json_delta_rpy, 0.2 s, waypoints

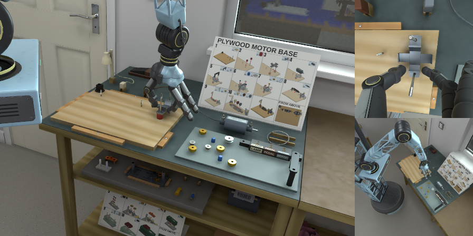R 574 282 57, -1 13 -99, 73 -67 -10, 39, tips 0 -32 176, 30 122 160, 0 30 178, -30 124 157. Base. Camera 206 -774 615, 33 81 -48, 94 -33 8

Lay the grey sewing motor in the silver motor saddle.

{"arm": {"position": {"x": 0.1, "y": 0.2, "z": 10.3}, "grip": 0.30, "thumb": {"thumb_x": 0.0, "thumb_y": -5.0, "thumb_z": 0.0}, "index": {"index_x": 0.0, "index_y": 3.7, "index_z": -3.6}, "middle": {"middle_x": 0.0, "middle_y": 4.5, "middle_z": 0.0}, "ring": {"ring_x": 0.0, "ring_y": -0.2, "ring_z": 0.3}}, "base": {"forward": -0.1, "left": 0.0, "turn_left": 0.0}}
